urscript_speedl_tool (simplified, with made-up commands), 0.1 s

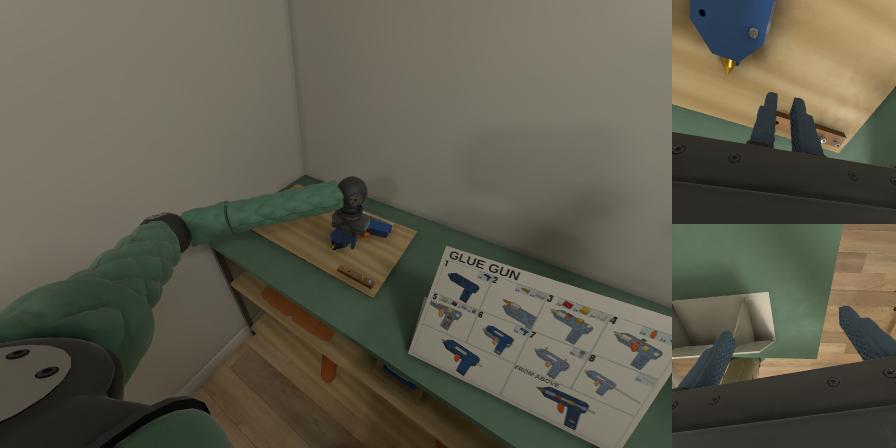R 722 312 273, 0 100 0, 94 0 -34, 110. L 43 598 597, 0 100 0, 89 0 -45, 16. Base. Head 20 40. Camera 1479, 0 65 76, 100 0 0

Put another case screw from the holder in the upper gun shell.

right: speedl(in_tool([0.000, 0.000, 0.000, 0.00, 0.00, 0.00]), a=5)
right: rq_move(0)
left: speedl(in_tool([-0.081, 0.049, 0.000, 0.01, -0.01, -0.66]), a=5)
left: rq_move(212)
set_base([0.000, 0.000, 0.00])
set_head([0.00, 0.00])
